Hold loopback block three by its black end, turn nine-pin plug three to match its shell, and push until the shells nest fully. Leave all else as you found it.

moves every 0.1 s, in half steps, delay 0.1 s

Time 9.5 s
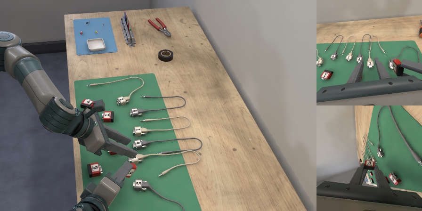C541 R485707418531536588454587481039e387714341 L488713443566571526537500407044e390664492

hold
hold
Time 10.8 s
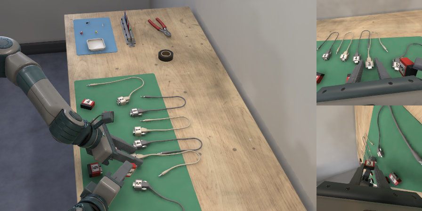C541 R485707418531536588454587481039e387714341 L492725444566571526536500407044e389666488

hold
L496498502498500500460
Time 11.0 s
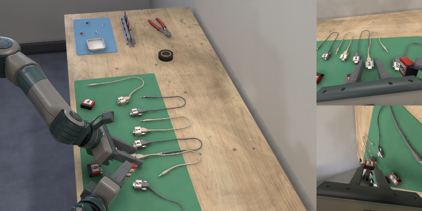C541 R485707418531536588454587481039e387714341 L492725444566571526536500407044e389666488

L496498502498500500460
L496498500500500500470
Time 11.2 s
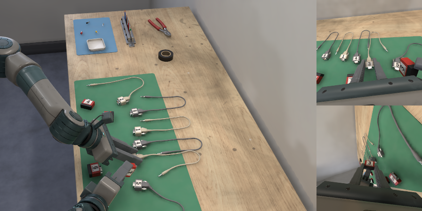C541 R485707418531536588454587481039e387714341 L492725444566571525536500407030e389666489

hold
L498496500
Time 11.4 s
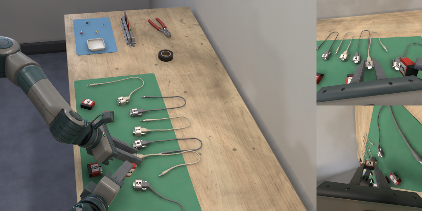C541 R485707418531536588454587481039e387714341 L492725444566571526536500407030e389666489

L498488500
L496476502498500498500
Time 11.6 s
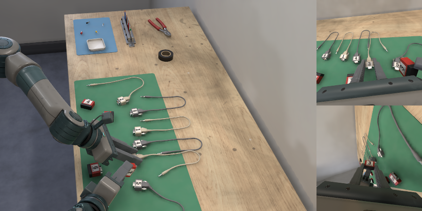C541 R485707418531536588454587481039e387714341 L492725444566571526536500407030e389666488

L496462502494498498500
L496456504486496497500
